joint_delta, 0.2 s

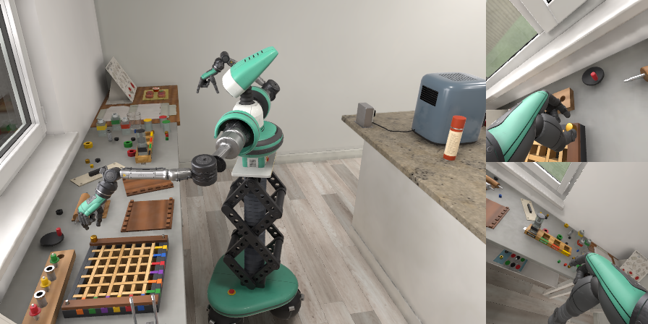R joints 108 106 -65 123 -77 89 -169, 319 -397 332, 1 1 -100, 99 17 1, 72, tips 15 -12 123, 15 105 124, 7 44 75, -10 40 66, -21 39 60. L joints 51 81 -46 72 63 -59 35, 492 657 106, 1 0 -100, -76 -66 -1, 13, tips 15 -27 124, 16 -67 126, 6 -43 72, -10 -41 62, -22 -41 56. Torso joints 341. Base. Camera -290 1728 962, 17 -88 -44, -98 -18 -1

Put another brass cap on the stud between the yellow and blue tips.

R500499500500499500501499t500500500i500500501m500500500r500500500l500499501 L525456500574393389662509t500505500i500494500m500500502r500500501l500500502 B500500500
